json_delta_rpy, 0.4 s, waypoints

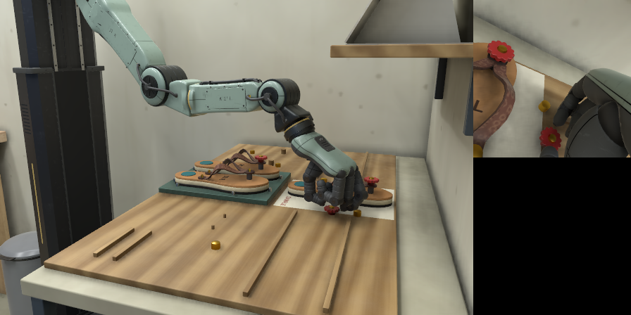R 837 57 22, 0 0 -100, 100 0 0, 17, tips 22 31 128, 23 82 130, 8 52 89, -13 48 80. Base. Camera 1212 -689 343, -63 74 -25, 76 65 0

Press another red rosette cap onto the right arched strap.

{"arm": {"position": {"x": 0.0, "y": 0.0, "z": -1.5}, "grip": 0.08, "thumb": {"thumb_x": 0.0, "thumb_y": 2.9, "thumb_z": 0.1}, "index": {"index_x": 0.2, "index_y": -7.1, "index_z": 0.1}, "middle": {"middle_x": 0.0, "middle_y": 0.3, "middle_z": -0.3}, "ring": {"ring_x": 0.0, "ring_y": 0.0, "ring_z": -0.6}}}
